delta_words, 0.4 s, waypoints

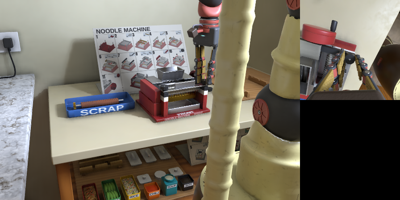R 196 301 937, 0 100 -2, 68 -2 -73, 26. Camera 432, 0 38 92, 100 0 0

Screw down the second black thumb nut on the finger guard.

R right 1 tipaway 0 open 15
